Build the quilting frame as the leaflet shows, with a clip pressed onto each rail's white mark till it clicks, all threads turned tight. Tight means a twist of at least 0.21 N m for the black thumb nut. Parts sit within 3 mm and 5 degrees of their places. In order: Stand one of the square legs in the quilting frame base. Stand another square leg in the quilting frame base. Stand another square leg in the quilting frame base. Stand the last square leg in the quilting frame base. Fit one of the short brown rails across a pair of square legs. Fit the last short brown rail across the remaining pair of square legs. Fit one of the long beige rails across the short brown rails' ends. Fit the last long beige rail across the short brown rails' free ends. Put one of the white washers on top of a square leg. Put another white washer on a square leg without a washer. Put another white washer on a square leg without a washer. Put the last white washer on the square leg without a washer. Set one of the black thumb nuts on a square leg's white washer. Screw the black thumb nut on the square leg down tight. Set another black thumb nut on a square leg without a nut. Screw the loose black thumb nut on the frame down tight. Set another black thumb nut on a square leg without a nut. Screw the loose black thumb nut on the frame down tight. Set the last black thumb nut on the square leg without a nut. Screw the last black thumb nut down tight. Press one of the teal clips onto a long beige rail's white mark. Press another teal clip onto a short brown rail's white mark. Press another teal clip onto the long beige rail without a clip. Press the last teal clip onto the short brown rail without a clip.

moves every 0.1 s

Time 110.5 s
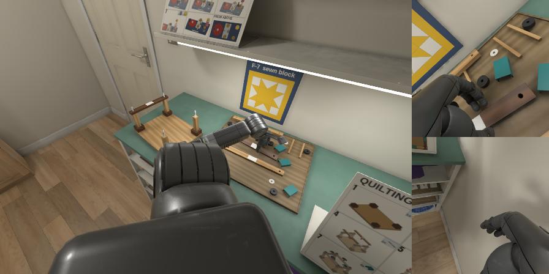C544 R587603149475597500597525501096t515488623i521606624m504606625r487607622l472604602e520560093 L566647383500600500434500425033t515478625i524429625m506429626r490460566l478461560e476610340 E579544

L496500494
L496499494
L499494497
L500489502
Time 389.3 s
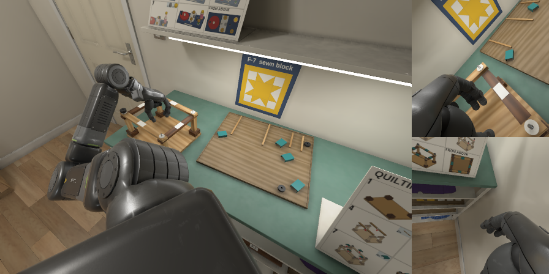C546 R607603179476597492592525529096t515488623i521606624m504606625r487607622l472604602e560559106 L458604378500600500424500435038t515480624i524427625m506427625r490460566l479461559e415598306 E562546

L555503476500521499500
L554503476500521500500
L553503476500521499500
L553503477499521499500
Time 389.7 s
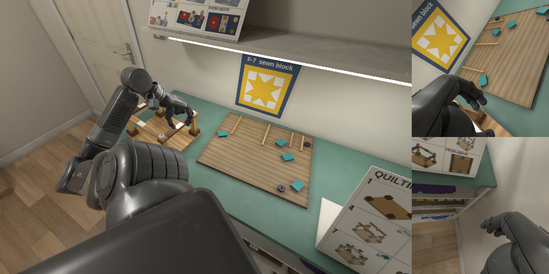C546 R607603179476597492592526529096t515488623i521606624m504606625r487607622l472604602e560559106 L476605370500600500410500457038t515480624i524427625m506427625r490460566l479461559e418599309 E562546

L553504477499521499500
L552505478500521500500
L551505478500521500500
L551505478500520499500
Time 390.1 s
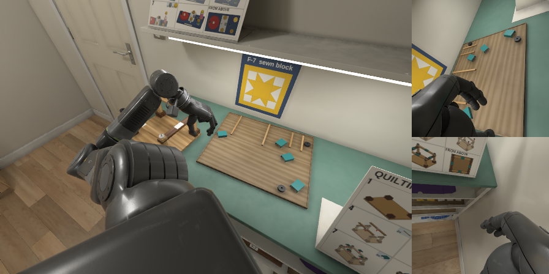C546 R607603178476597492592525529096t515488623i521606624m504606625r487607622l472604602e560559106 L499607359499600500401499489038t515480624i524427625m506427625r490460566l479461559e421597319 E562546

L552506477500521499500e512488530
L551507478500520499500
L552508478500520499500
L554509477499521499500
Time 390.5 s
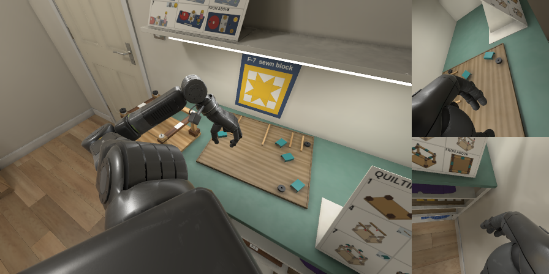C546 R607602178476597492592525529096t515488623i521606624m504606625r487607622l472604602e560559106 L520610349500600500402500518038t515480624i524427625m506427625r490460566l479461559e428591332 E562546

L555510477499521499500
L547509480500518499500
L534507486500512499500e521466529
L524505490500508499500e517463523
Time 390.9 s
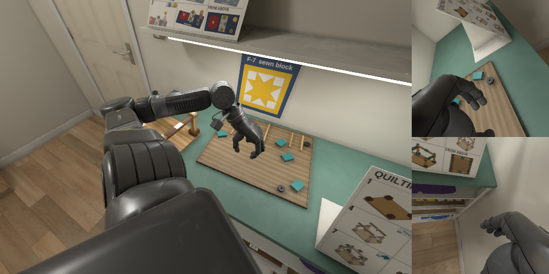C546 R607603178476597492592526529096t515488623i521606624m504606625r487607622l472604602e559559105 L535614341499600499408500538038t515480624i524427625m506427625r490460566l479461559e438577348 E562546

L521505492500507499500e516469519
L520506493500507499500e520486514
L523506493500507499500e525514508
L531509490500509499500e535543502
